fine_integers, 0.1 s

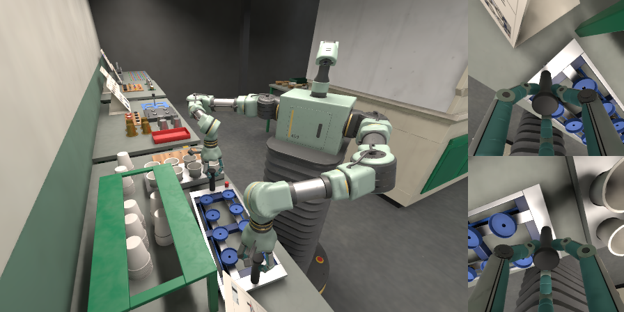R 329 -338 134, 0 0 -100, -99 -12 0, 22, tips 0 -18 146, 17 9 146, -17 9 146. L 602 52 132, 0 1 -100, 66 -75 -1, 22, tips 0 18 146, 17 -10 146, -18 -9 146. Base. Camera 972 207 708, -73 -48 -49, -56 83 2
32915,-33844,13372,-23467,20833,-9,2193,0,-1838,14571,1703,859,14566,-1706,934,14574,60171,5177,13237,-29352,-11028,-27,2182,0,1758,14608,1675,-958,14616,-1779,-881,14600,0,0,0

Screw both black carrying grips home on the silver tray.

32944,-33756,13416,-15884,27070,-2,740,0,-590,13975,-75,47,13667,-78,-117,13669,60249,5261,13299,-31271,-2236,-37,709,0,362,13926,-17,206,13626,204,-81,13616,-9,5,1
